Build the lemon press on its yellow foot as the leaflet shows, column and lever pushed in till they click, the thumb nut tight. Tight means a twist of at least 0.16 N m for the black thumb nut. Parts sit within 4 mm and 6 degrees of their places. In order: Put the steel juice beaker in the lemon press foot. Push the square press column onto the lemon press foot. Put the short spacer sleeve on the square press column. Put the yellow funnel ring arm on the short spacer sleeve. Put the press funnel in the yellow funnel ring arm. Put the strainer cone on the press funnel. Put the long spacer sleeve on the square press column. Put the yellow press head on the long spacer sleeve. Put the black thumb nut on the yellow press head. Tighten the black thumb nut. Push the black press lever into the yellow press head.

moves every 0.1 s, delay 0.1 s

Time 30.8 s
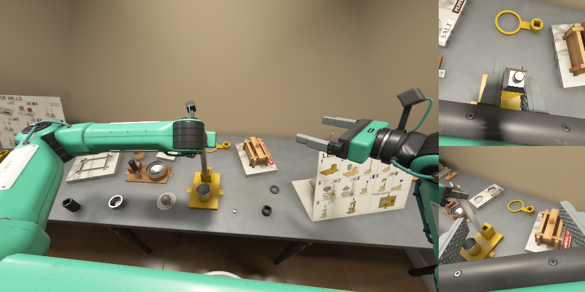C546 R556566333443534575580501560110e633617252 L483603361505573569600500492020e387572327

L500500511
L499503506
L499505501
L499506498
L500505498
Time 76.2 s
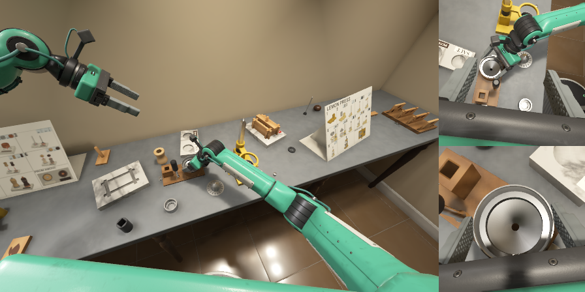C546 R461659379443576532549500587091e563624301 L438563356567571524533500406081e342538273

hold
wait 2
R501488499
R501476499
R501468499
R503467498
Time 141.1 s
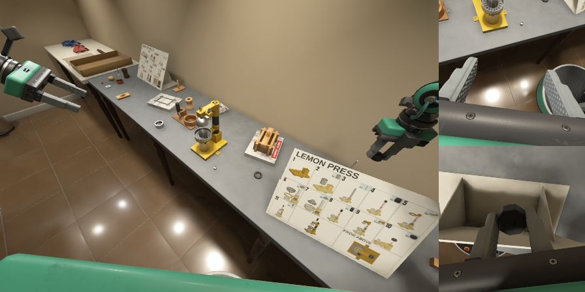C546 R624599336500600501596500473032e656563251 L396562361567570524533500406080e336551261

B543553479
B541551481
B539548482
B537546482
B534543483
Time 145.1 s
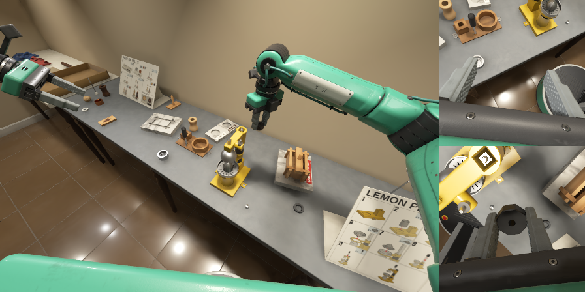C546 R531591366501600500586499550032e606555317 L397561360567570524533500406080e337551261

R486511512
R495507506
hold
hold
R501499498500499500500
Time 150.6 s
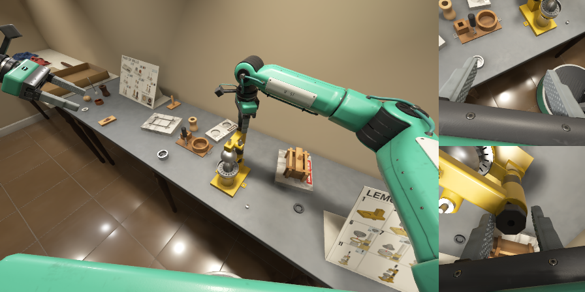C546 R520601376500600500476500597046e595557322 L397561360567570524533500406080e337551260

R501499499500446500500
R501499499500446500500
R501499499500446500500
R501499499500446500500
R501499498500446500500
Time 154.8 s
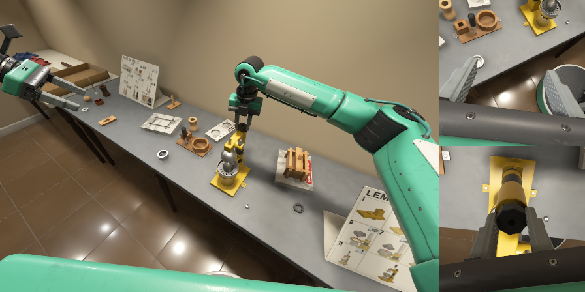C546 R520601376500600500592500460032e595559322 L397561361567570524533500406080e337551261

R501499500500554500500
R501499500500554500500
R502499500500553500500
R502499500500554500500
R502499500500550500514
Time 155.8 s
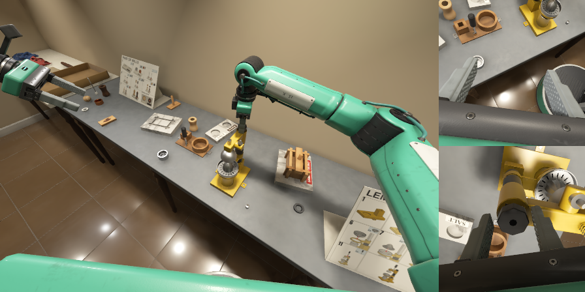C546 R520601376500600500478500402046e594561322 L397561360567570524533500406080e337551260

R501499499500458500500
R501499499500448500500
R501499499501446500500
R501499498501446500500
R501499498500446500500
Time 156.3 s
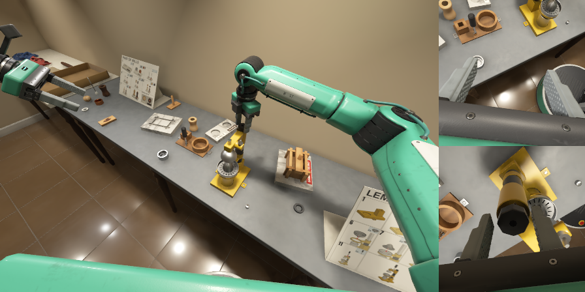C546 R520601376500600501556500417046e595560322 L397561360567570524533500406080e337551260

R501499499500446500500
R501499499500446500500
R501499499500447500500
R501499499500446500500
R501499498500446500500
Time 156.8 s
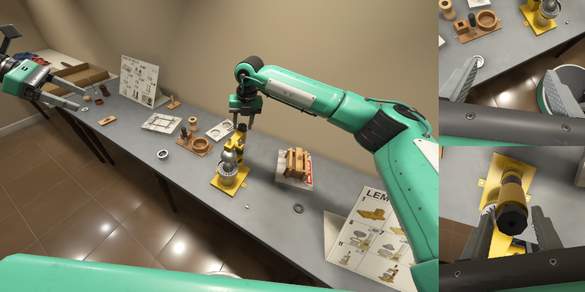C546 R520601376500600500600500502046e595559322 L397561360567570524533500406080e337551260

R501499498500446500500
R501499499500447500500
R501499499500447500500
R501499499500446501500
R501499498500446501500
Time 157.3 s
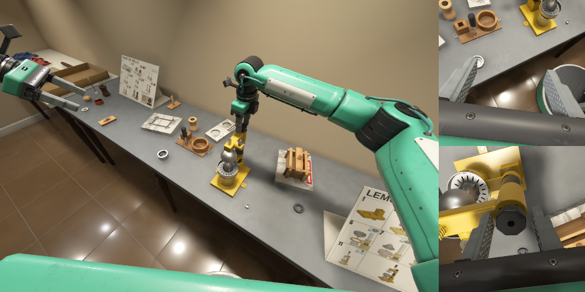C546 R520601376500600500553500585046e595557322 L397561360567570524533500406080e337551260

R501499498500446500500
R501499499501446500500
R501499499500446500500
R501499499500446500500
R501499499500447500500
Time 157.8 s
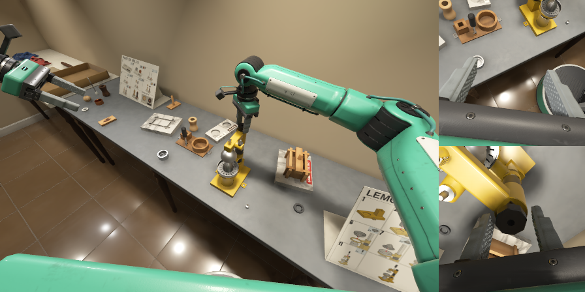C546 R520601376500600500457500590046e595557322 L397561360567570524533500406080e337551260

R501499499500446500500
R501499498500446500500
R501499498500447500500
R501499499500446500500
R501499499500446500500
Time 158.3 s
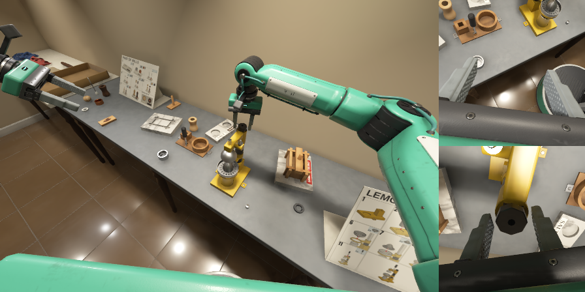C546 R520601376500600500401500513046e595556322 L397561360567570524533500406080e337551260

R501499499501446500500
R501499498501450500500
R501499498500468500500
hold
hold
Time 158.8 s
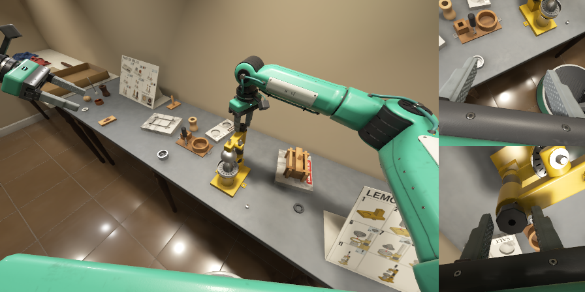C546 R520601376500600500420500440046e595556322 L397561360567570524533500406080e337551260

R501499499500500500460
R501499499500500500460
R501499499500500500464
hold
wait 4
R502499499500522500500
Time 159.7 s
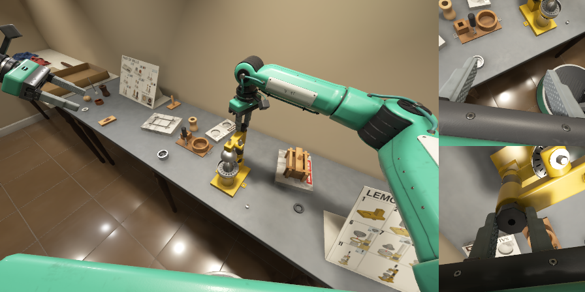C546 R520601376500600500420500439033e595556322 L397561360567570524533500406080e337551261

R502499499500544500500
R501499499500553500500
R501499499500554500500
R501499499500554500500
R501499499501554500500
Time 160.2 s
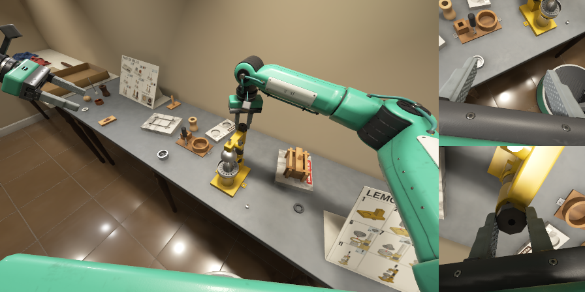C546 R520601376500600500400500506033e595556322 L397561360567570524533500406080e337551261

R501499499501554500500
R501499499500553501500
R501499499500554501500
R501499499501554500500
R500499499501554500500
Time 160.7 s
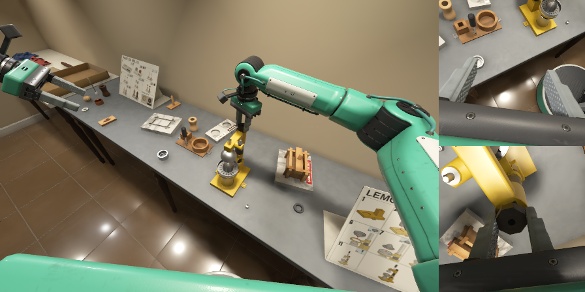C546 R521601376500600500451500587033e595557322 L397561360567570524533500406080e337551261

R500499499500554500500
R500499499500554501500
R500499500501554501500
R500499500501554500500
R501499500500554500500
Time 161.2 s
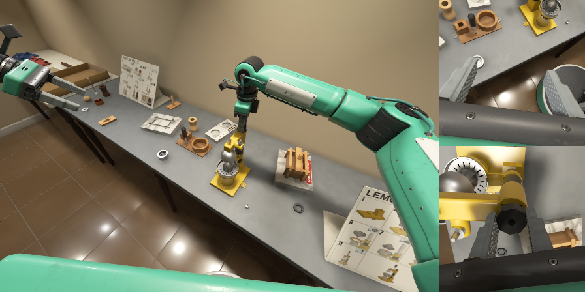C546 R520601376500600500547500589032e595557322 L397561360567570524533500406080e337551261

R501499500500554500500
R501499499500554500500
R501499500500554500500
R501499500500554500500
R501499500501554500500
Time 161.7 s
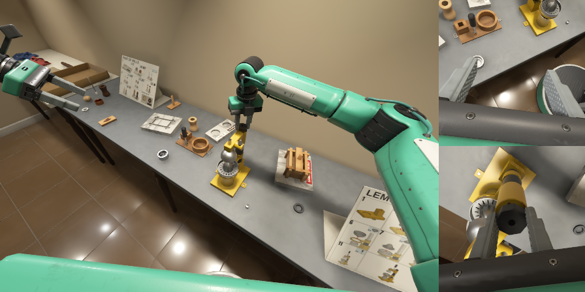C546 R520601376500600500600500509032e595558322 L397561361567570524533500406080e337551261

R501499500501554500500
R501499500500554500500
R501499500500554500500
R501499499501554500500e498506500
R501499500501554500500
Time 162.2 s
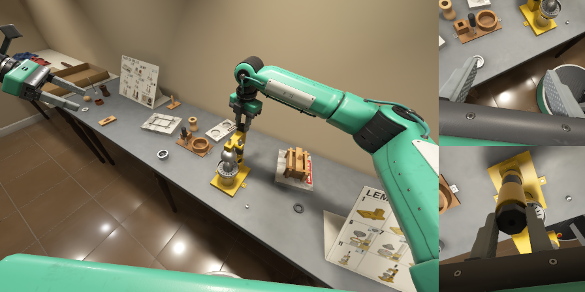C546 R520601376500600500561500421032e594560322 L397561361567570524533500406080e337551261

R501499500500553500500
R501499499500550500514
R501499499501532500500
R501500499500512500500
hold
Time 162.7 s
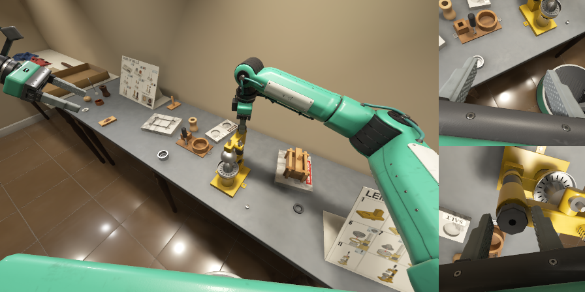C546 R520602376500600500480500402046e594563322 L397562360567570524533500406080e337551260

R501499498500496500500
R501499498501478500500
R501499499500458500500
R501499499500448500500
R501499499500446500500
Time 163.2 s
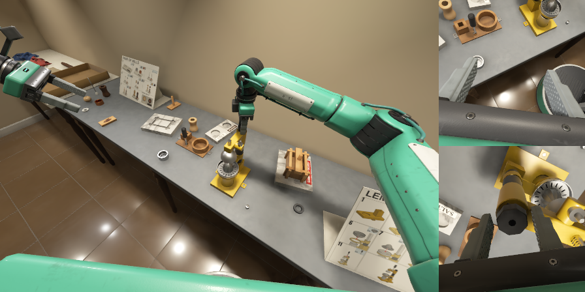C546 R520602376500600500509500400046e594562322 L397562360567570524533500406080e337551260

R502499499500446500500
R501498499500446500500
R501499498500446500500
R501499498500446500500
R501499499500446500500
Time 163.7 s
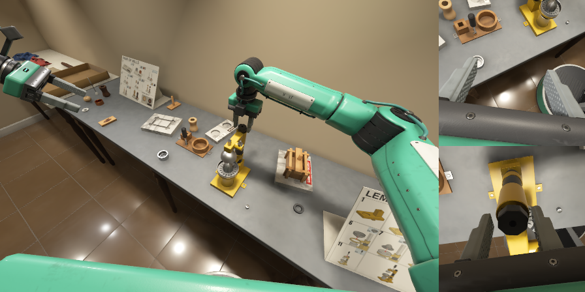C546 R520602376500600500589500453046e594560322 L397562360567570524533500406080e337551260

R501499499500446501500
R501499499500446501500
R501499499501447500500
R501499498501446500500
R501499498500446500500
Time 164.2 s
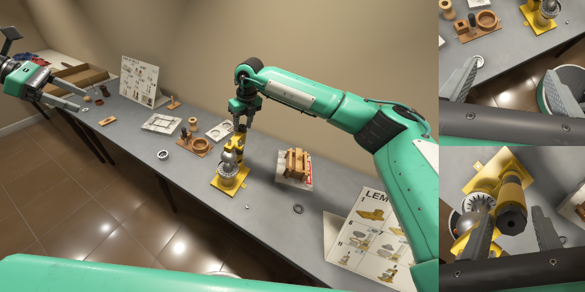C546 R520602376500600500587500549046e595559322 L397562360567570524533500406080e337551260

R501499499500446500500
R501499499500447500500
R501499499500446500500
R501499499500446500500
R501499498500446500500
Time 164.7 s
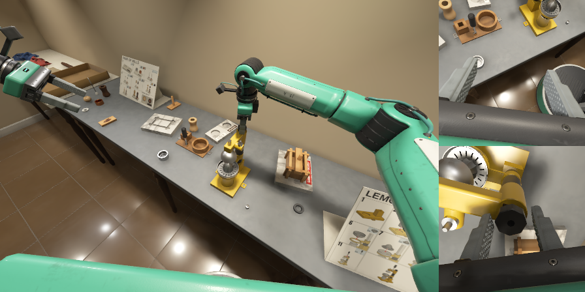C546 R520602376500600500505500600046e595558322 L397562360567570524533500406080e337551260

R501499498500447500500
R501499499500447500500
R501499499500447500500
R501499499500446500500
R501499499500446500500
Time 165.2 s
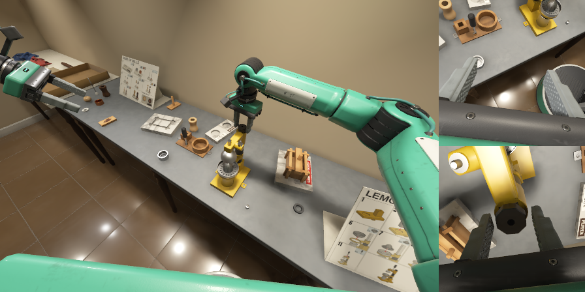C546 R520602376500600500419500559046e595557322 L397562360567570524533500406080e337551260

R501499499500446500500
R501499498500447500500
R501499498500447500500
R501499499500450500500
R501499499500468500500
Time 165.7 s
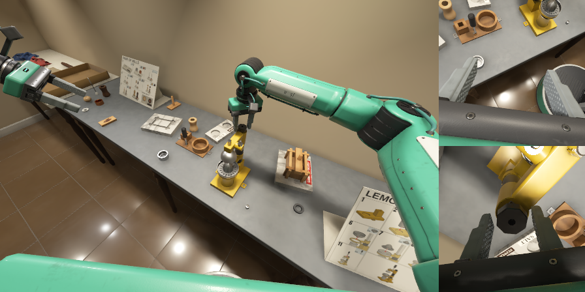C546 R520602376500600500407500464046e595556322 L397562360567570524533500406080e337551260

R501499498500488500500
hold
R501499499501500500460
R501499499501500500460
R501499499500500500464
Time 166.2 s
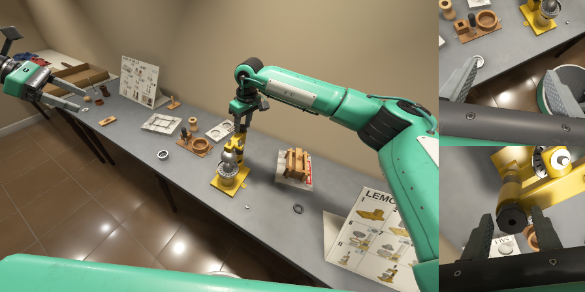C546 R520602376500600500421500439036e595556322 L397562360567570524533500406080e337551260

R502499499
hold
hold
R502499499500523500500
R502499499500545500500
R501499499500553500500
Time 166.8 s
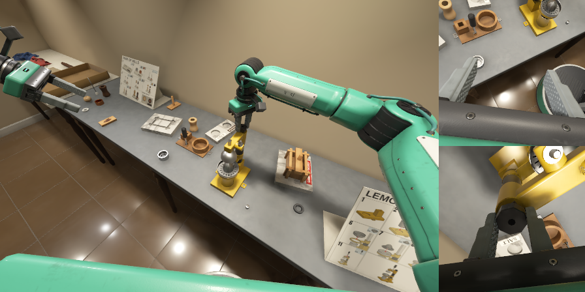C546 R520602376500600500409500458033e595556322 L397562360567570524533500406080e337551260

R501499499500554500500
R501499499500554501500
R501499499500554501500
R501499499500554500500
R501499499500554500500
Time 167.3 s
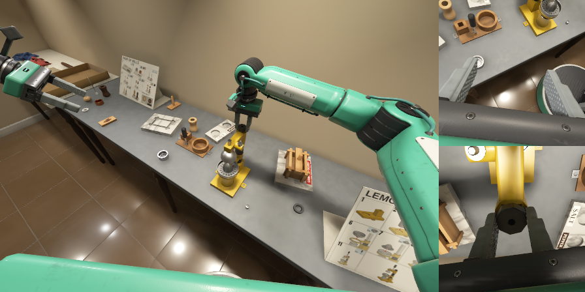C546 R521602376500600500416500554033e595557322 L397562360567570524533500406080e337551260

R501499499501553500500
R501499499501553500500
R500499499500554501500
R500499499501554501500
R500499499501554500500
